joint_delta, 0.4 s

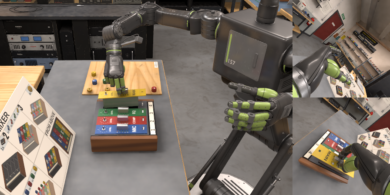R joints 80 72 -80 103 110 -61 -32, 450 -282 147, -7 4 -100, 53 84 0, 9, tips 15 36 124, 24 60 125, 7 59 125, -10 43 56, -22 41 51. L joints 22 28 19 138 43 -61 92, 470 254 419, 63 -77 9, -76 -64 -13, 96, tips 15 12 123, 21 -106 124, 4 -106 125, -13 -107 122, -28 -104 102. Torso joints 456. Base. Camera 951 600 782, -48 -68 -55, -82 57 2

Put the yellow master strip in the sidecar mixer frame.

R491494499490500507489491t502520492i498492497m499489494r500500500l501499501 B500500500
